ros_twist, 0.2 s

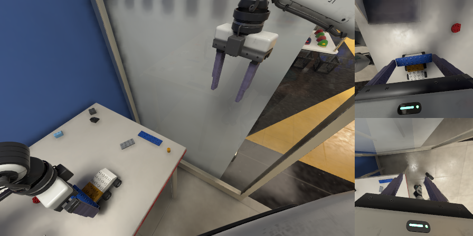R 450 -260 308, 0 0 -100, -87 -50 0, 76. L 333 251 69, 0 0 -100, 72 70 0, 128. Base. Head -15 47. Camera 147 -21 565, 66 -18 -73, -26 -97 0

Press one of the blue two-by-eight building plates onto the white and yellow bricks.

right_twist: {linear: {x: 0.000, y: 0.000, z: 0.000}, angular: {x: 0.00, y: 0.00, z: 0.00}}
right_gripper: {position: 0.076}
left_twist: {linear: {x: 0.000, y: 0.000, z: 0.000}, angular: {x: 0.00, y: 0.00, z: 0.00}}
left_gripper: {position: 0.128}
cmd_vel: {linear: {x: 0.000, y: 0.000}, angular: {z: 0.00}}
head: {pan: 0.00, tilt: 0.00}
